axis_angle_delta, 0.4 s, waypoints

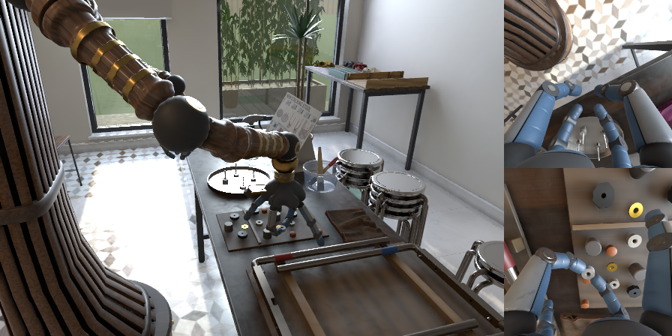R 661 -255 33, 0 0 -100, 74 67 0, 20, tips 0 -19 162, 130 0 169, 0 20 162, -131 0 169. L 397 289 109, 0 0 -100, -26 97 0, 40, tips 0 30 179, 30 0 179, 0 -30 179, -30 0 179. Base. Camera 307 -1192 685, 24 88 -40, 97 -26 1

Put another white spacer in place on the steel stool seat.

right position: -0.3 4.7 6.1; rotation: 0.17 0.04 -0.98 1.2; gripper: 0.5; thumb: 0.0 0.2 -0.2; index: -0.9 0.0 0.5; middle: 0.0 -0.5 -0.3; ring: 0.4 0.0 0.3
left position: 0.0 0.0 0.0; thumb: 0.0 0.0 0.0; index: 0.0 0.0 0.0; middle: 0.0 0.0 0.0; ring: 0.0 0.0 0.0
base: 0.0 0.0 0.0
